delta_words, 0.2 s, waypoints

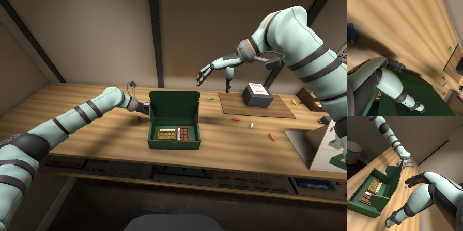R 134 239 359, -12 99 -2, -95 -11 28, 81, tips 13 -10 103, 18 89 104, 4 89 105. L -60 410 413, 99 3 -14, -1 -96 -29, 81, tips 12 10 103, 18 -87 105, 3 -89 106. Base. Head 0 39. Camera 1362, 0 73 68, 100 0 0

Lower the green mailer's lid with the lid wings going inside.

R left 9 up 7 tipaway 3 ccw 7 tipright 3 close 1t500500500i500500500m500500500 L down 1 near 1 tipaway 0 close 1t500500501i500498499m500501500 B500500500
